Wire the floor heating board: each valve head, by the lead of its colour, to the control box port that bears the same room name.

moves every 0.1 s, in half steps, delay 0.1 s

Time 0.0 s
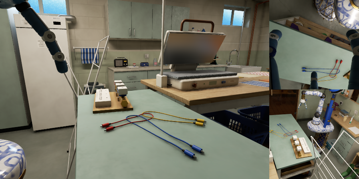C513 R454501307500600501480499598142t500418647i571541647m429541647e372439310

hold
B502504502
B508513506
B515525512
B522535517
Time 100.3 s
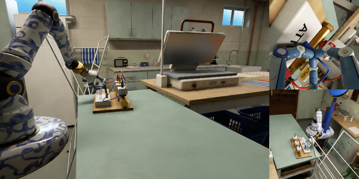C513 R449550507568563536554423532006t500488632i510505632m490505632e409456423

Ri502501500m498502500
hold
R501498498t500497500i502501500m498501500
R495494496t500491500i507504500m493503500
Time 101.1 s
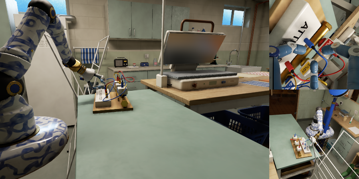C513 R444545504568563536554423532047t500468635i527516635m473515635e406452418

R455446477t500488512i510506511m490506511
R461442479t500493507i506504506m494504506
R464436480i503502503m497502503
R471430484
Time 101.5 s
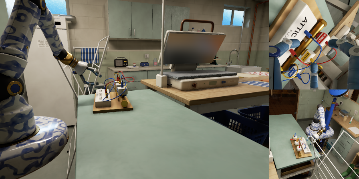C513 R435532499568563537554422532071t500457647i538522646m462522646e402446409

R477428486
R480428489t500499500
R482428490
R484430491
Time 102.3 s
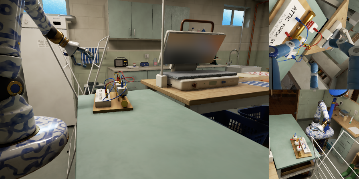C513 R427505495568563536555423532073t500456646i538522647m461522647e397441395

R496482499
R498492499
hold
hold
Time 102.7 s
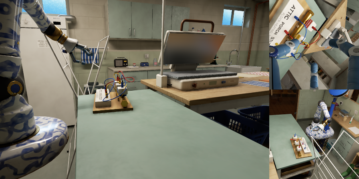C513 R427502495568563536555423532073t500456646i538522647m461522647e397440394

hold
hold
hold
hold
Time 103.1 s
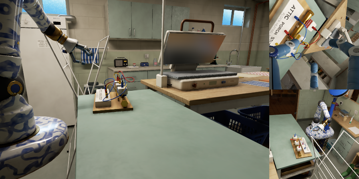C513 R427502495568563536555423532073t500456646i538522647m461522647e397440394

hold
hold
hold
hold
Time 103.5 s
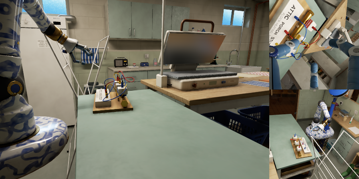C513 R427502495568563536555423532073t500456646i538522647m461522647e397440394

done
